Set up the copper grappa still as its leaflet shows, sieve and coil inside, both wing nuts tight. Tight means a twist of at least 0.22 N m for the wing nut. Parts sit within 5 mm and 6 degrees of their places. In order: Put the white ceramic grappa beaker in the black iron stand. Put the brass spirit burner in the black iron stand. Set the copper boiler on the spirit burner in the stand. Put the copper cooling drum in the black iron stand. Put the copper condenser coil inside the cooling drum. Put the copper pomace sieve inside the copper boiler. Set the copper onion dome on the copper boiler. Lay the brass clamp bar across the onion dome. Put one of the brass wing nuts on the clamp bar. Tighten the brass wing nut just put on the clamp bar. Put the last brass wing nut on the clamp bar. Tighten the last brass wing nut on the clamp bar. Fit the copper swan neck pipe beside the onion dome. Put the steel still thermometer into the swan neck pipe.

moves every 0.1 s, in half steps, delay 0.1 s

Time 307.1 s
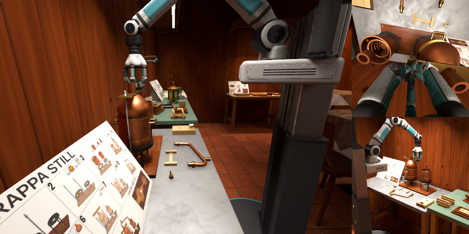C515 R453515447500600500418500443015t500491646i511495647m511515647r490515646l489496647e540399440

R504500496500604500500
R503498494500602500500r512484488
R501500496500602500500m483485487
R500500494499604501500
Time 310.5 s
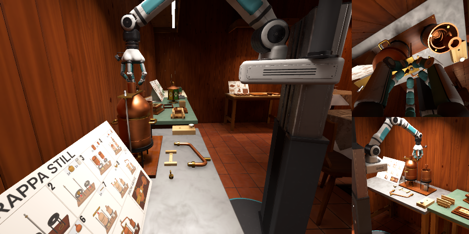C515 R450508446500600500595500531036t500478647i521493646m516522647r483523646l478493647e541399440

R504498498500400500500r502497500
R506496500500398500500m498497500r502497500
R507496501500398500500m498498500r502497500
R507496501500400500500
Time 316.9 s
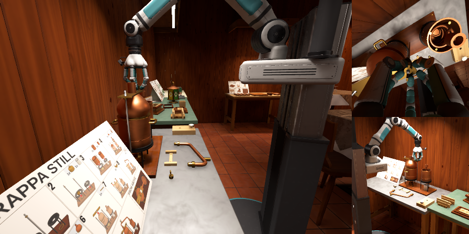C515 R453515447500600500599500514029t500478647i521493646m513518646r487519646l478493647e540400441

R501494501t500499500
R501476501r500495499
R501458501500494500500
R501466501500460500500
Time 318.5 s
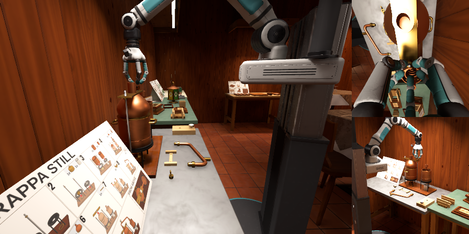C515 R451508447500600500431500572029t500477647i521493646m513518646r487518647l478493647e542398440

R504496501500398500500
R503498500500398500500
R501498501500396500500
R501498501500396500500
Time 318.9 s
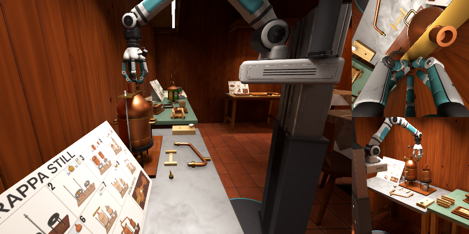C515 R451508446500600500400500501029t500477647i521493646m513518646r487518647l478493647e542398440

R503498503500396500500
R503498503500396500500
R501498501500398500500
R503500500500398500500
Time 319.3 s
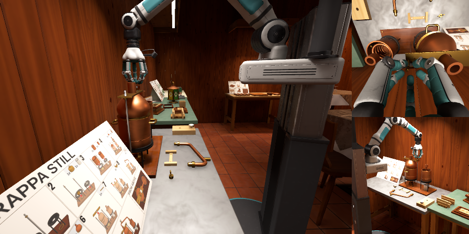C515 R451508447500600500429500429029t500477647i521493646m513518646r487518647l478493647e542398440

R503500500500396500500
R501500499500396500500
R501498499500396500500
R501498499500396500500
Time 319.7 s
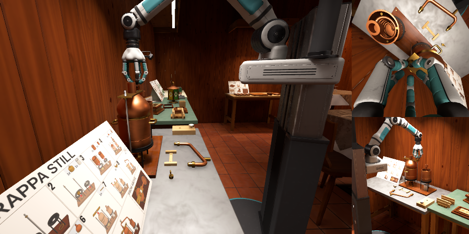C515 R451508446500600500501500400029t500477647i521493646m513518646r487518647l478493647e541399440

R501500499499398501500
R504500498499398501500
R504500498500396500500
R503500497500396500500
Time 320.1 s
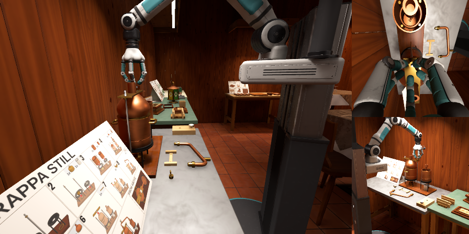C515 R451509446500600500572500430029t500477647i521493646m513518646r487518647l478493647e541399440

R504504498500420500500
R506510500500462500500
R504518501
R501526501
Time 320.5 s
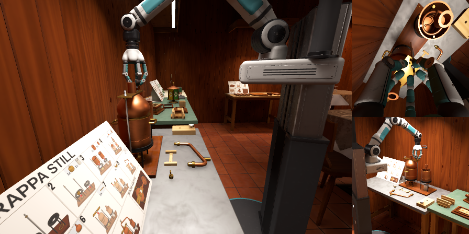C515 R451511445500600500596500471029t500477647i521493646m513518646r487518647l478493647e540399440

R501524501499524501500
R502510504499566501500
R500500506501594501500
R500498506500602500500
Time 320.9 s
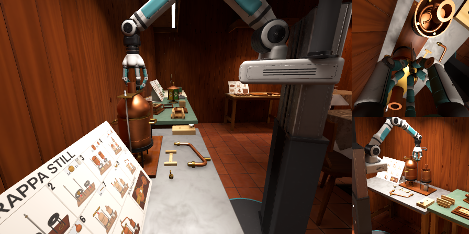C515 R450515445500600500581500441030t500477647i521493646m514518647r487518647l478493647e539401440

R500498506500604500500
R502498507500604500500t500501500
R503498506500604500500
R506498505500604500500
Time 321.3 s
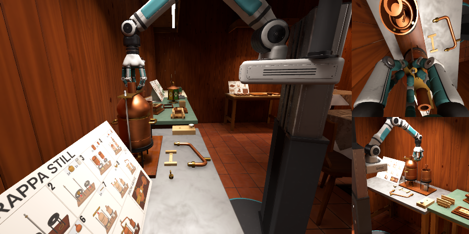C515 R450515447500600500515500401030t500477647i521493646m514518647r487518647l478493647e539401440

R506498505500604500500m498500500
R506498505500604500500
R507498504500604500500
R507498504500604500500t500502499
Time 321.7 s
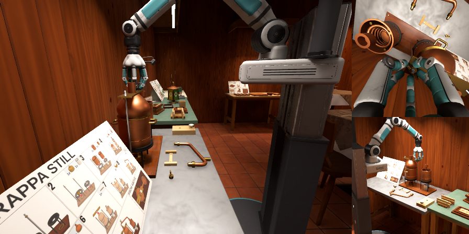C515 R451515447500600500439500420030t500477647i521493646m514518647r487518647l478493647e539401441

R507498501500602500500m498500500
R507498501500602500500
R507498501500604500500
R506498500500604500500m499500499
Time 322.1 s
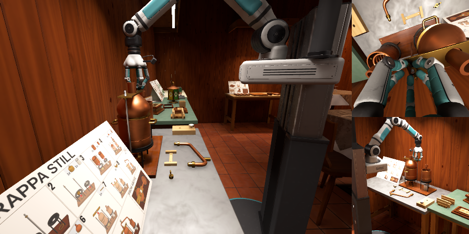C515 R452515448500600500401500487029t500477647i521493646m513518647r487518647l478493647e540400441

R507498498500604500500
R507498498500604500500t500502499
R506496497499604501500
R504496496500604503500
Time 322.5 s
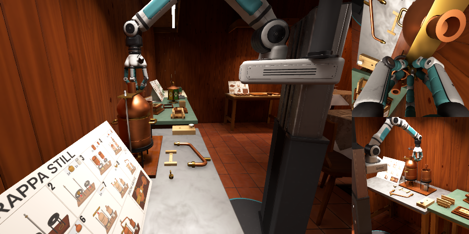C515 R453515447501600500421500562029t500477647i521493646m513518646r487518647l478493647e540400441

R503498497500604500500m501500500
R503498497500604500500
R501498499500604500500
R500498497500604500500
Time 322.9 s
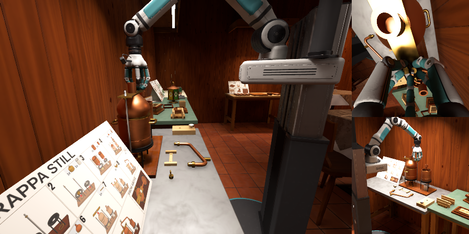C515 R453515446500600500489500599029t500477646i521493646m513518646r487518647l478493647e540399440

R500498497500604500500
R500498497500602500500
R499498499500602500500t500502500
R497496500501604501500
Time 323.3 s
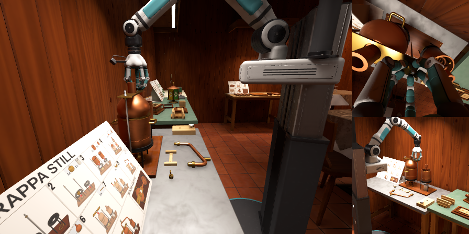C515 R452515445500600500563500578029t500478646i521493646m513518646r487518647l478493647e540400440

R499498501501604501500
R499498501500594500500
R501498501500556500500
hold
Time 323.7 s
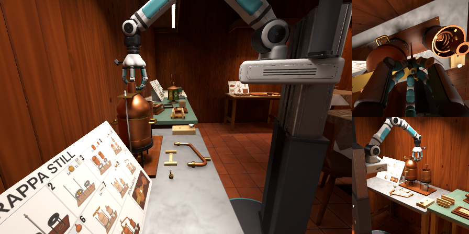C515 R451515445500600500599500517029t500478647i521493646m514518646r487518647l478493647e539400440

Rt500500499
hold
R503492503
R503472503
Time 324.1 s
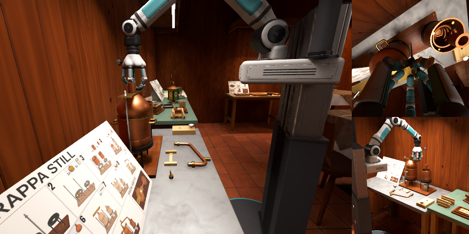C515 R451515445500600500599500514029t500478646i521493646m514518646r487518647l478493647e539400440

R504458501499490501500
R506468503499452501500
R509488502500416500500
R506496503500400500500t500499501
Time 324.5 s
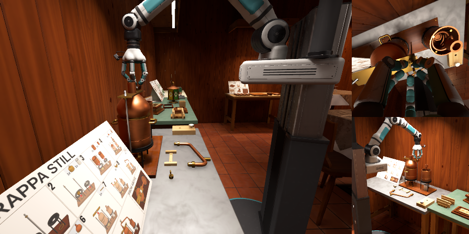C515 R452509445500600500588500547029t500478646i521493646m514518646r487518647l478493647e542398440

R506496503500398500500
R506496505500398500500
R507496507500396500500
R506496508500396500500
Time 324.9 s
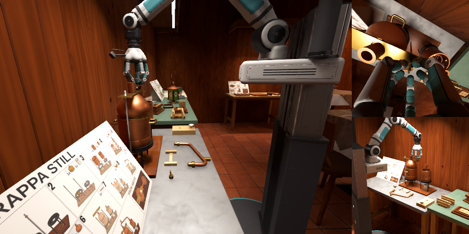C515 R453508446500600500529500596029t500477647i521493646m514518646r487518647l478493647e543397440

R502496507500398500500
R500498506500398500500
R500498506500396500500
R500498506500396500500
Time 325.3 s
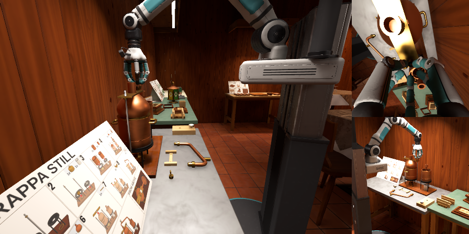C515 R452508447500600500452500588029t500477647i521493646m514518646r487518647l478493647e542397440

R500498506500398500500
R499498504500398500500
R499496501500398500500
R497496500500398500500
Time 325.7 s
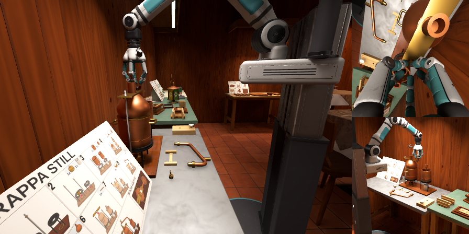C515 R452508447500600500404500528029t500477647i521493646m514518646r487518647l478493647e542398440

R497498500500396500500
R499500499500396500500
R500498497500398500500
R501498496500398500500
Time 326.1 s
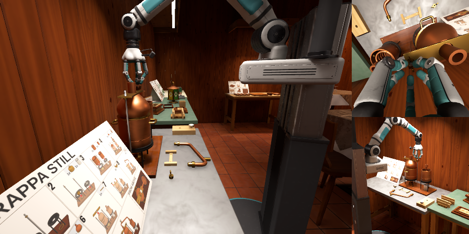C515 R450508447500600500413500451029t500477647i521493646m514518646r487518647l478493647e541399440

R501500496500396500500
R503500497500396500500
R504500496500398500500
R507500495500398500500
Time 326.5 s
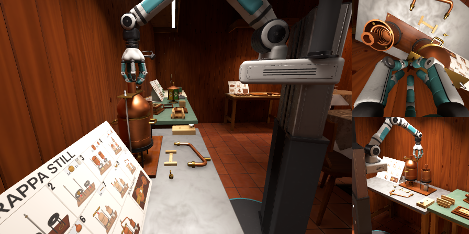C515 R450509446500600500473500404029t500477647i521493646m514518646r487518647l478493647e541399440

R508500497500398500500
R507498498500398500500
R507498498500398500500
R506504500500428500500
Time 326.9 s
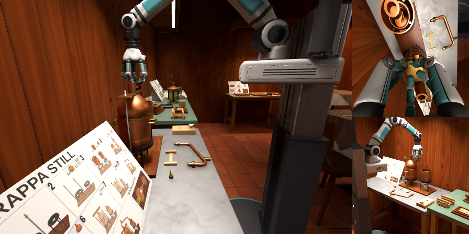C515 R451509445500600500549500413029t500477647i521493646m514518646r487518647l478493647e541398439

R504512501
R503522503499496501500
R503528503
R504522501
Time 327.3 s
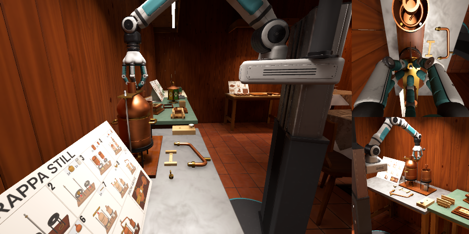C515 R451514445500600500560500420029t500477647i521493646m514518646r487518647l478493647e540400440

hold
hold
hold
hold
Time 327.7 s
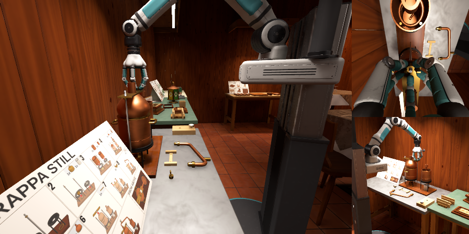C515 R452515445500600500560500420029t500477647i521493646m514518646r487518647l478493647e540400440

Rt500503500i498501500m499499500r501498500l503500500
Rt500507500i495502500m497496500r504495500l506502500
Rt500506500i492503500m495493500r503496500l509503500
Rt500501500i500501500m494492501r503495500l505502500
Ri501500499m497496500r503495500l506502500
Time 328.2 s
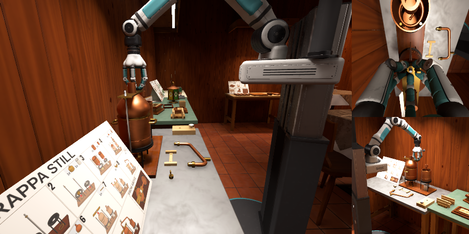C515 R452515445500600500560500420019t500481648i519494648m510513647r490514647l485495647e540400440

Rt500505498i494502497m499498498r502498498l504501498
Rt500516492i478507488m491487489r510486489l517505489
Rt500525485i466511477m484477479r517477478l528509477
R503498500500514500500t500529480i461511470m481472473r518474474l533510471
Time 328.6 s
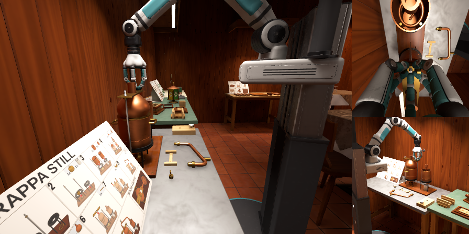C515 R452515445500600500560500420011t500483647i518496646m507511645r494509643l489497645e539400440

R500496500500552500500i462509470l532509472
R499496501500586500500r516477476l530510473
R500496503500600500500i461507470m484473475r516477477l530510474
R500496503500604500500
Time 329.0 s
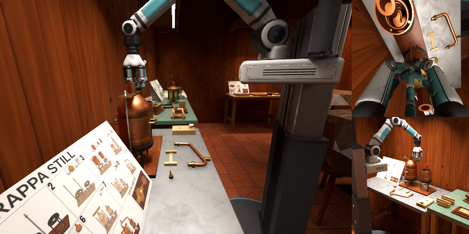C515 R451515445500600501509501400009t500483646i518497646m506511645r495507642l490496644e539401440

R500496503499604501500
R500496503499602501500
R502496504500602500500
R502496504500604500500
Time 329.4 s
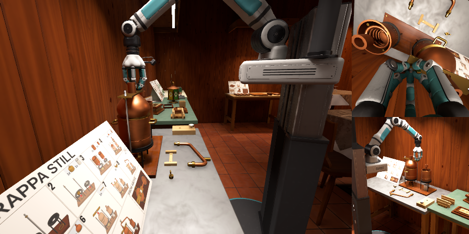C515 R450515446500600500436501423009t500483646i518497646m506511645r495507642l490496644e538401440

R502496504499604501500i461506470m485472475l529511474
R502496504499604501500
R503496503500604500500
R503496503501604501500t500528480i460505469r516478477
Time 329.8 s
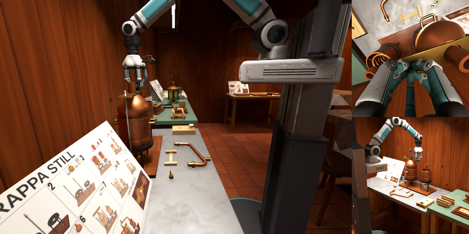C515 R451515447501600500400501491009t500483647i518496646m507510645r495507642l490496644e538401441

R503496503501602501500
R504496501500602503500
R504496501500604503500
R504496501499604501500
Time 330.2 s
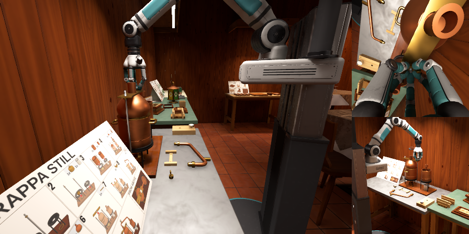C515 R452515448500600500422500563009t500483647i517494646m507510645r496507642l490499644e539401441

R504496501500604500500m485473475l530508475
R506496500500604500500i462511470m483474475r514478479l529501477
R506496500501604501500i463514470m481475475r511477480l527495482
R504496498501584501500i463515469m480476475l527493482
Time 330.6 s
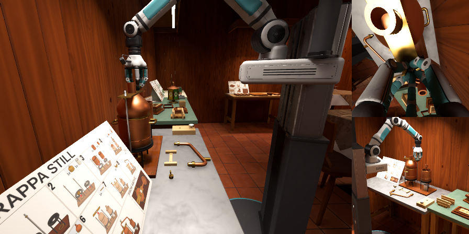C515 R453515448500600500489500599010t500483647i516489647m511507645r500508641l492504642e540400441

R501496499500544500500t500529479i463517468m479477475r511477478l527491482
Ri463518468m478477475l527489482
Rl528487482
Ri464519468m477478475r511477479l528486482
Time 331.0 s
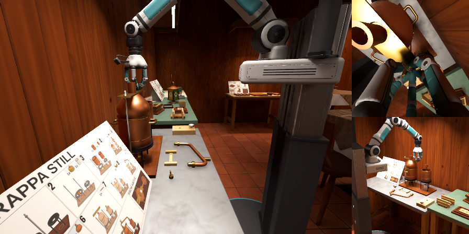C515 R453515447500600499507501600010t500483647i516489647m511507645r500508641l491504642e540400441

R500496500503514500500i464520468l528484482
R501496499503534500500m476478475l528483482
R501496499503538500500i464521468m476479475l528481482
R500496500501524501500i464522468m475479475l528479482
